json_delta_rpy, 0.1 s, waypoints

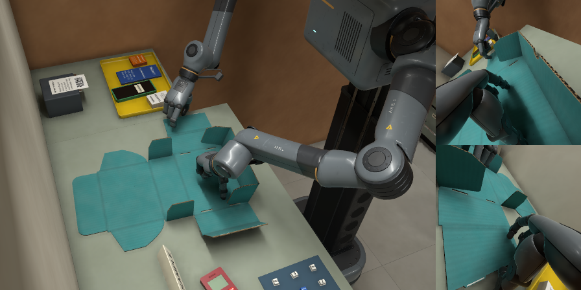R 457 -253 10, 15 0 -99, 79 60 12, 36, tips 16 11 112, 27 82 114, 6 44 75, -13 40 67. L 456 31 15, 1 -2 -100, -5 100 -2, 69, tips 17 13 121, 29 -101 125, 6 -44 75, -13 -40 67. Base. Camera 837 775 979, -33 -63 -70, -91 42 5

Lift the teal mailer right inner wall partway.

{"right": {"position": {"x": 3.5, "y": 7.1, "z": -3.1}, "rotation": {"roll": 0.3, "pitch": 0.4, "yaw": -0.5}, "grip": 0.38, "thumb": {"thumb_x": 1.2, "thumb_y": -0.2, "thumb_z": 1.4}, "index": {"index_x": -0.1, "index_y": 0.2, "index_z": 0.0}, "middle": {"middle_x": 0.0, "middle_y": 0.0, "middle_z": 0.3}, "ring": {"ring_x": 0.0, "ring_y": 0.0, "ring_z": 0.5}}, "left": {"position": {"x": -0.5, "y": 4.4, "z": -14.7}, "rotation": {"roll": 1.4, "pitch": 0.3, "yaw": 0.5}, "grip": 0.56, "thumb": {"thumb_x": 1.0, "thumb_y": -6.8, "thumb_z": 1.0}, "index": {"index_x": -0.8, "index_y": 11.2, "index_z": 2.3}, "middle": {"middle_x": 0.0, "middle_y": 0.0, "middle_z": 0.5}, "ring": {"ring_x": 0.0, "ring_y": 0.0, "ring_z": 0.1}}}
